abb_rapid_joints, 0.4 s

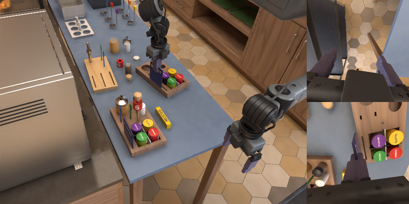R joints 62 52 -107 115 -60 -31 41, 300 -241 139, 0 0 -100, -96 -27 0, 3. L joints -29 -5 10 129 4 -99 -15, 254 298 179, 0 0 -100, 0 -100 0, 94. Torso joints 628. Base. Camera 698 591 851, -30 -64 -71, -92 38 5
T_ROB_R: MoveAbsJ [62.0,51.5,-107.0,114.7,-59.8,-31.5,41.4], vmax, fine, tool0;
T_ROB_R: g_MoveTo 3.0;
T_ROB_L: MoveAbsJ [-29.3,-5.3,10.4,128.9,3.6,-99.2,-15.2], vmax, fine, tool0;
T_ROB_L: g_MoveTo 94.0;
Set_torso [627.9];
Set_base [0.0,0.0,0.0];

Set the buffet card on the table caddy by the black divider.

T_ROB_R: MoveAbsJ [61.1,50.0,-109.5,117.0,-58.8,-34.7,43.1], vmax, fine, tool0;
T_ROB_R: g_MoveTo 0.0;
Set_base [0.0,0.1,0.0];
